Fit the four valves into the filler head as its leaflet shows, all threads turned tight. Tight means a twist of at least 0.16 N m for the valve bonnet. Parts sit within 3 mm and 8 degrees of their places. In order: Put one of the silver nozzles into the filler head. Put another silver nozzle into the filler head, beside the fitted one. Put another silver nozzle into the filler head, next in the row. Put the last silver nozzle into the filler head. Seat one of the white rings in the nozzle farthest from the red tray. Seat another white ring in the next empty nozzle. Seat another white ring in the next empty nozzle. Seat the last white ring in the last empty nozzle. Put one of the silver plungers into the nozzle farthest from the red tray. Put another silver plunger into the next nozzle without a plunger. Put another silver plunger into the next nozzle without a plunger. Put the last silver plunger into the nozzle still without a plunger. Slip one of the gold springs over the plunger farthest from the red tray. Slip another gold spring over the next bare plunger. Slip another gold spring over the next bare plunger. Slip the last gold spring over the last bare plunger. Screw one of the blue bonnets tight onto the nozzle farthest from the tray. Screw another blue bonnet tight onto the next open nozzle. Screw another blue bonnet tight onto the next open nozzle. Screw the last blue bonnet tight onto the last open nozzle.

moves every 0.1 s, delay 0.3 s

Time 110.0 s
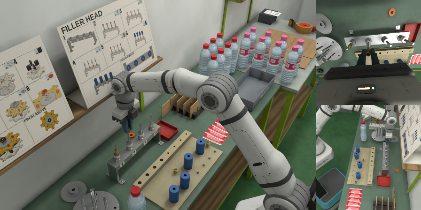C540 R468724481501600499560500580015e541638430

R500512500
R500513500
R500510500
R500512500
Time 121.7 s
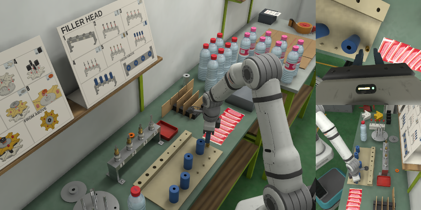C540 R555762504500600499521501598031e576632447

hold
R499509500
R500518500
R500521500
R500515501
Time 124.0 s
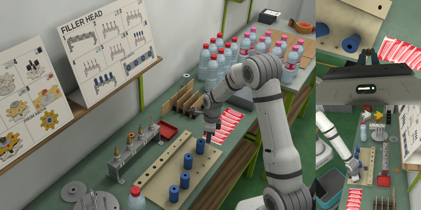C540 R556760503500600499522501597015e576632447

R455468507500510500500
R450474508499510500500
R447477508499510500500
R446480507500510500500
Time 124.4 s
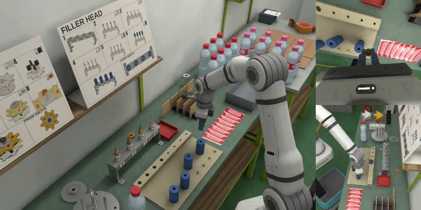C540 R544742505500600500534500594015e575626438

R446481506501509500500
R446482506500509501500
R445483506500509501500
R446485506500508501500
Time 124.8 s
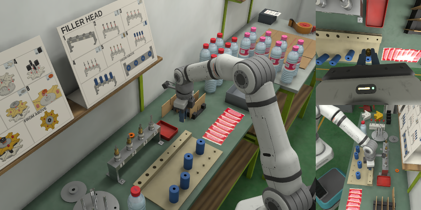C540 R523733508501600499546500589015e567629439

R449486505500507500500
R459488504500505500500
R470492503500503500500
R484496501
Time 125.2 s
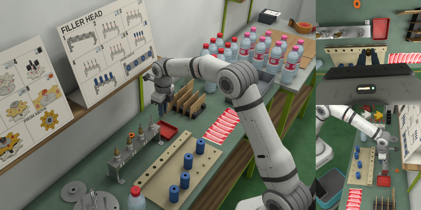C540 R502727510501600499556500583015e557635441

hold
hold
hold
hold
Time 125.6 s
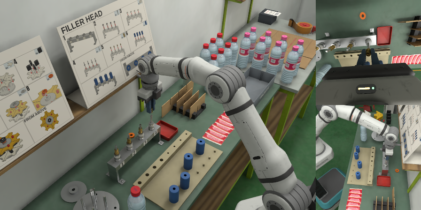C540 R491724511501600499560500580015e550641444

R500506500
R501511500
R501513500
R500510501
R500513500
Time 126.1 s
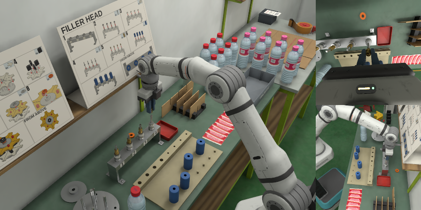C540 R491725511501600499560500580015e550641444

R500517500
R500522500
R500523500
R500519500
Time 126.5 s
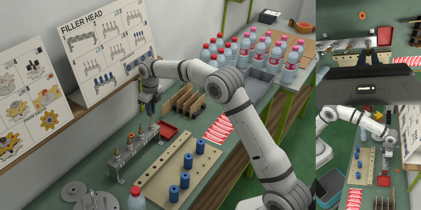C540 R491730511501600499560500580015e549642445

R500512500
R500505500
hold
hold
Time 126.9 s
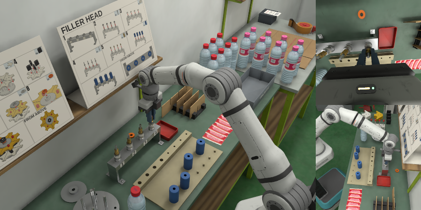C540 R491738511501600499560500580015e547644446

R500501500500500500516
hold
hold
hold
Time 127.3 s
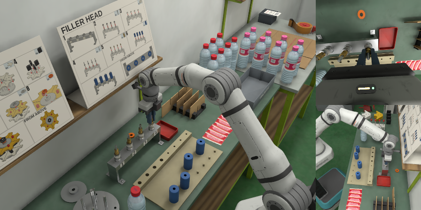C540 R491739511501600499560500580015e547645447

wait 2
R500488500
R501477500500500500523
R502469499
R504471496
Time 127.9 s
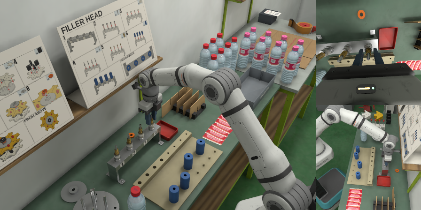C540 R491740511501600499560500580031e547645447

R511484489
R521499480500500500490
R531513472
R536520467
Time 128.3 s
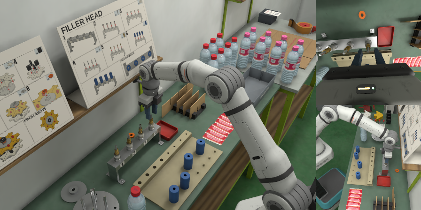C540 R492730511501600499560500580040e549641444

R538524464
R538525463500500500510
R538526463
R537526463
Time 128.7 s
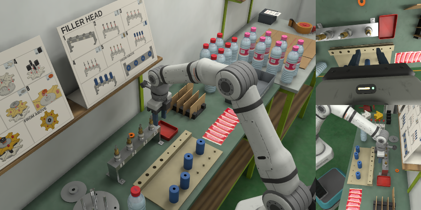C540 R503733501500600500560500580043e557633437

R536525464
R534524466
R529520472
R521514479
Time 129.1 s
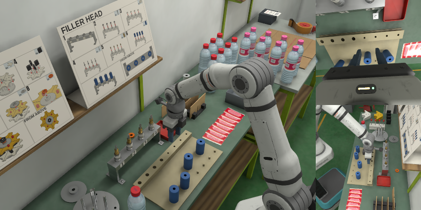C540 R518743486500600500560500580047e564626430

R511507489
hold
hold
hold
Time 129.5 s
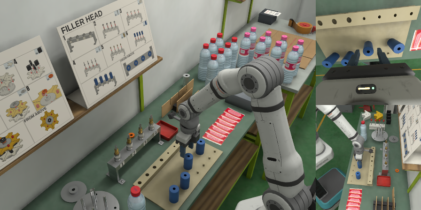C540 R529751474500600500560500580053e568623426

hold
R500508500
R500517500
R500522500
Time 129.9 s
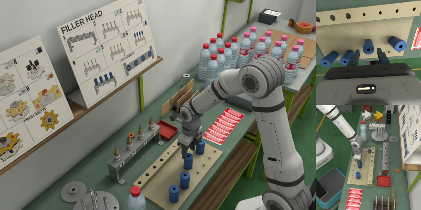C540 R530752473500600500560500580053e568622426

R500521500
R501517499
R500513499
R500506500
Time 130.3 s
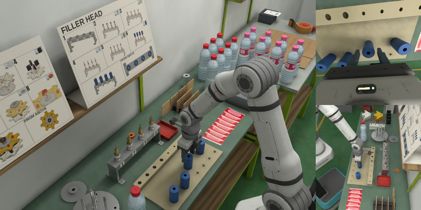C540 R530758473501600500560500580053e566624429

hold
hold
R500500500500500500460
R500500500500500500460
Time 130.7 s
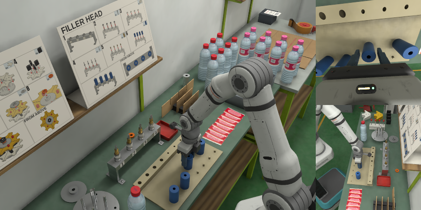C540 R530763473500600500560500580053e563627432

R500500500500500500460
R500500500500500500460
R500500500500500500461
hold
hold
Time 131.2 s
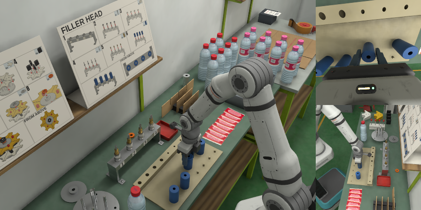C540 R531763473500600500560500580039e563627432

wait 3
R495491499
R489481499
R476471497
R466467496
R458465495
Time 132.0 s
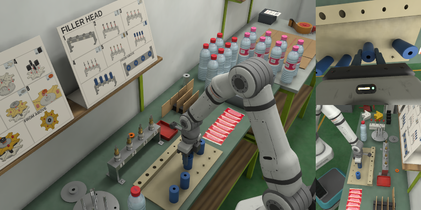C540 R530762473500600500560500580037e563626431

R455465495
R454466495
R454467495
R453468495
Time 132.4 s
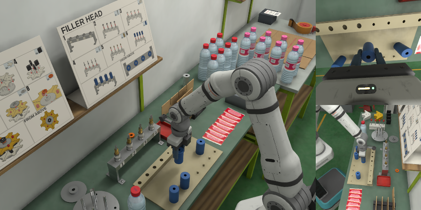C540 R518749472501600500560500580037e563624425

R453468495
R452469495
R451470495
R450472495
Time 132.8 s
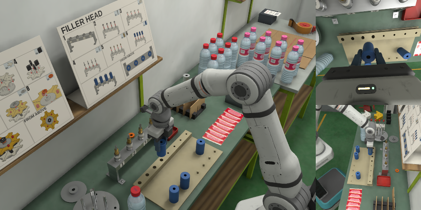C540 R499736470501600500560500580037e559624421

R450475495
R450479495
R452483496
R460489497
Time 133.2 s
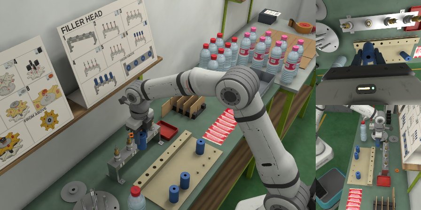C540 R480724468501600500560499580037e551628421

R470494498
R485498499
R495499499
R500500500
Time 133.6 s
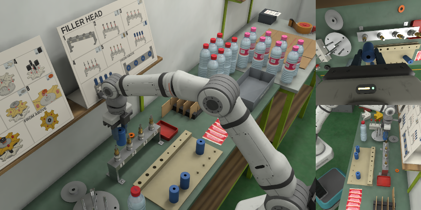C540 R461717466501600500560499580037e539636422

hold
hold
hold
R500506500
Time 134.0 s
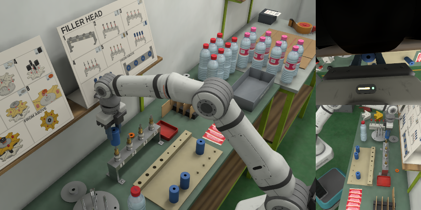C540 R457716466501600500560500580037e537638423

R500514500
R500522500
R500524499
R500525499
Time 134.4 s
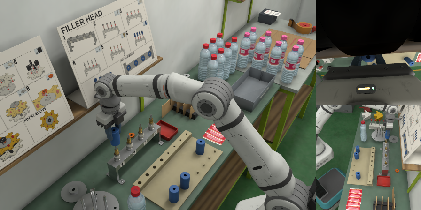C540 R457717466501600500560500580037e537638423

R500526500
R500523500
R501518500
R500513500
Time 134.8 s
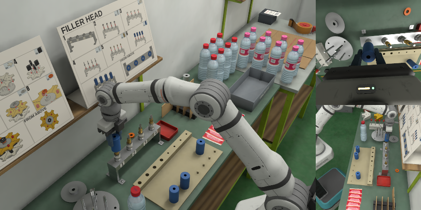C540 R457726466501600500560500580037e535640424

R501511500
R500511500
R500509500
R500509500
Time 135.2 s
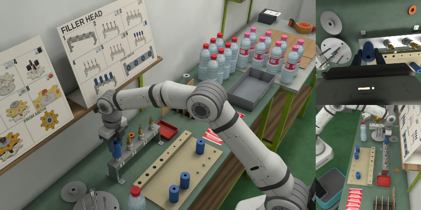C540 R457734466501600500560500580037e533642425

R500508500
hold
hold
R500501500500522500500
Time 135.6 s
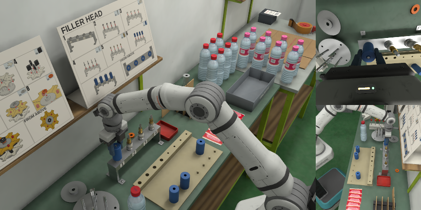C540 R457738466501600500560500580037e532643425

R500501500500544500500
R500501500500556500500
R500501500500557500500
R500501500500558500500
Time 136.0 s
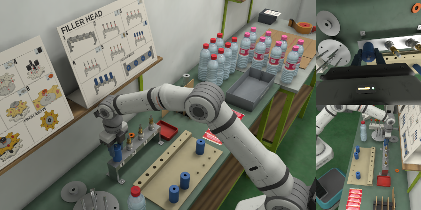C540 R457740466501600500566500575037e532644425

R500501500500558500500
R500501500500558500500
R499501500500557500500
R499501500500557500500
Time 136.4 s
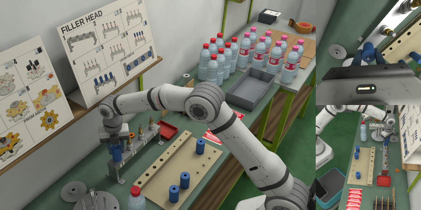C540 R457740466501600500600499506037e532644425

R499501500500557500500
R499501500500558500500
R499501500500558500500
R499501500500558500500
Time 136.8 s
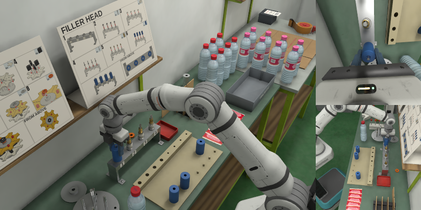C540 R457740466501600500575499434037e532644425

R499501500500554500500
R499501501500535500500
R499501501500515500500
hold
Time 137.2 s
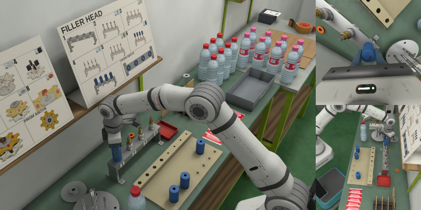C540 R457740466501600500505500400037e532644425

hold
R499501501500500500510
hold
hold
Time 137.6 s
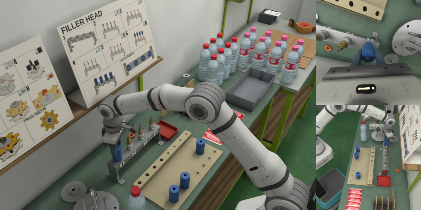C540 R457740466501600500474500404037e532644425

hold
R500499500500496500500
R500499500500475500500
R500500500500452500500
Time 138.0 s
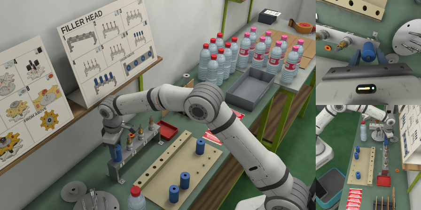C540 R457740466501600500473500404047e532644425

R500499499500438500500
R500499500500435500500
R500499500500435500500
R501500500500435500500
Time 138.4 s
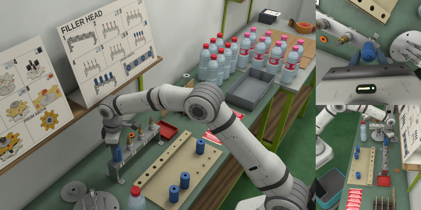C540 R457740466501600500505500400047e532644425

R501500500500435500500
R500500500500435500500
R500500500500436500500
R500500500500436500500
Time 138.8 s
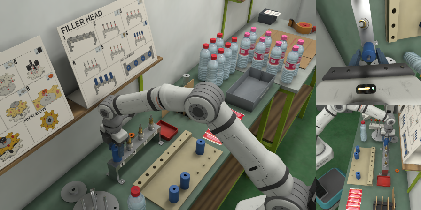C540 R457740466501600500581499442047e532644425

R500499500500435500500
R500499500500435499500
R500500500500435499500
R500500500500435500500
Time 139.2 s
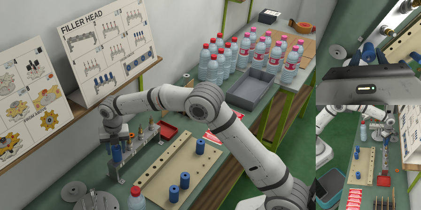C540 R457740466500600500596500527047e532644425

R500500500499435500500
R501499500500436500500
R500500500500436500500
R500499500500435500500
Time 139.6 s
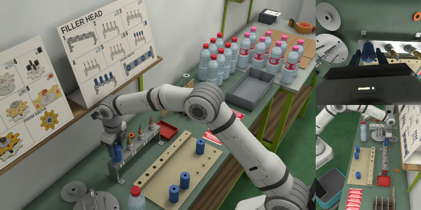C540 R457740466501600500539500592047e532644425

R500500500500435500500
R500500500500435500500
R500500500500435500500
R500499500500435500500
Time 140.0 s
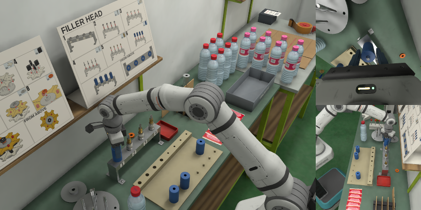C540 R457740466501600500453501588047e532644425

R500499500500435500500
R500499500500436500500
R500500500500436500500
R500500500500439500500
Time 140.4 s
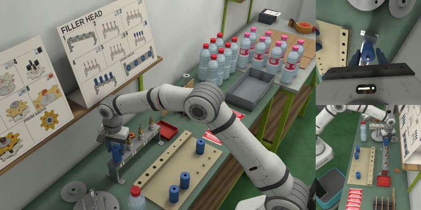C540 R457740466501600500402501518047e532644425

R500500500500460500500
R500499500499483500460
R500500500499497500460
R501500501500500500460
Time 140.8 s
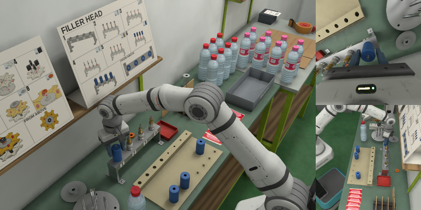C540 R457740466501600500424501436047e531644425

R501500500
R500499500500500501462
hold
R500499500500504500500
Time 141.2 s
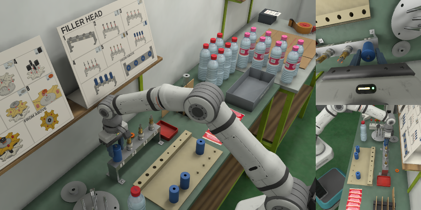C540 R457740466501600499434500425038e531644425

R500499500500525500500
R500499500500548500500
R500499500500562500500
R500499500500565500500
